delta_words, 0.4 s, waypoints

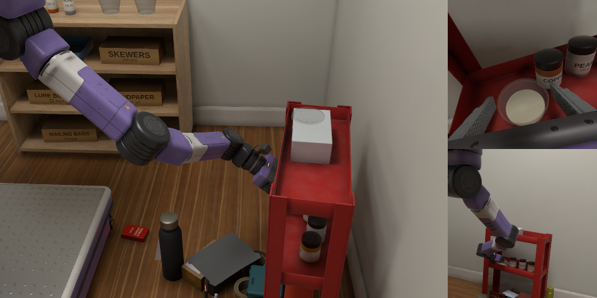R 217 944 1152, 81 53 -25, -30 0 -95, 102. Camera 1256, 0 56 83, 100 1 0

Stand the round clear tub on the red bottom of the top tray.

R right 0 tipaway 0 close 6
